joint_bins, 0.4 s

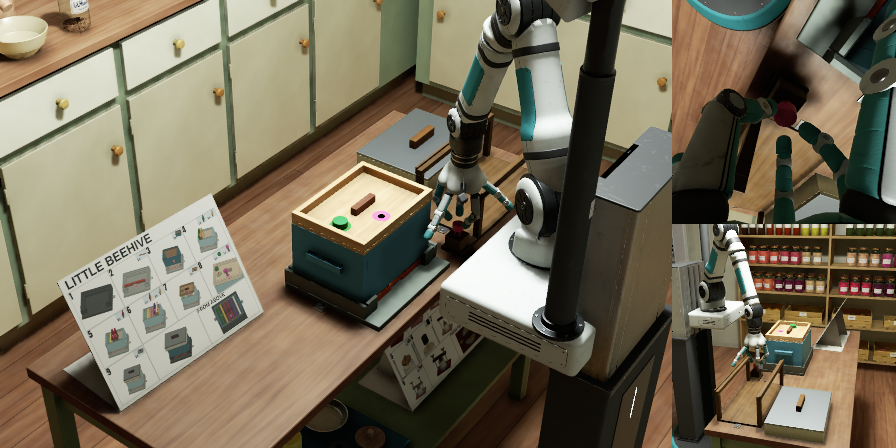R joints 34 23 132 0 25 -12, 372 -213 76, 0 0 -100, 92 -38 0, 33, tips 0 -24 146, 111 -36 131, 14 20 146, -15 20 146, -111 -36 130. Torso joints 690. Base. Camera -608 1546 1488, 49 -65 -58, -80 -60 0

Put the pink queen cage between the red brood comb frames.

128 135 127 128 122 128 56 128 128 128 129 128 128 128 128 128 128 128 129 128 127 128 128 128 128 128
